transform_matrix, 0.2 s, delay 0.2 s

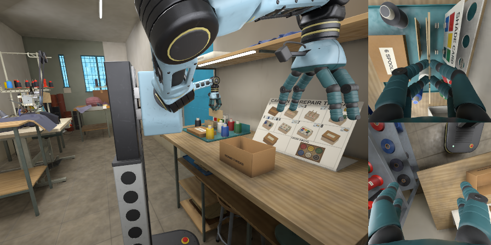R 335 -440 296, 0 0 -100, 0 100 0, 112, tips 19 -66 131, 19 66 131, -19 66 131, -19 -66 131. L 506 531 173, 3 1 -100, 98 21 3, 0, tips 19 6 130, 19 -7 131, -19 -7 130, -19 7 130. Base. Camera -2 -739 354, 19 96 -20, 98 -20 -5
right matrix: -1.000 -0.001 -0.003 0.335 -0.001 1.000 0.000 -0.440 0.003 0.000 -1.000 0.296; gripper: 0.112; thumb: 0.019 -0.066 0.131; index: 0.019 0.066 0.131; middle: -0.019 0.066 0.131; ring: -0.019 -0.066 0.131
left matrix: -0.207 0.978 0.030 0.506 0.978 0.206 0.009 0.531 0.002 0.031 -1.000 0.173; gripper: 0.000; thumb: 0.019 0.006 0.130; index: 0.019 -0.007 0.131; middle: -0.019 -0.007 0.130; ring: -0.019 0.007 0.130
base: 0.000 0.000 0.000

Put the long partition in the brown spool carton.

left matrix: -0.142 0.990 0.003 0.486 0.990 0.142 -0.002 0.415 -0.003 0.003 -1.000 0.181; thumb: 0.019 -0.009 0.122; index: 0.019 0.016 0.117; middle: -0.019 0.016 0.117; ring: -0.019 -0.015 0.117
